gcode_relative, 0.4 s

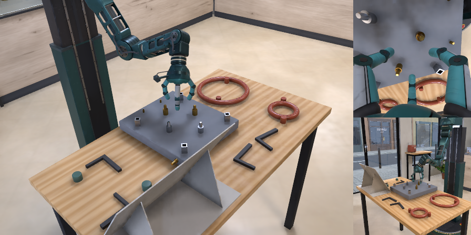R 529 37 115, -4 -3 -100, -64 77 0, 84, tips 0 -52 152, 43 25 152, -43 25 152. Base. Camera 1317 -761 809, -58 58 -57, 73 68 -5

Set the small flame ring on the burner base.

G91 G1 X1.8 Y1.8 Z-1.6 A0.0 B0.0 C0.0 S139.7
M100 (thumb) 0.0 -23.9 0.3
M100 (index) 19.4 10.8 0.4
M100 (middle) -19.5 10.8 0.4
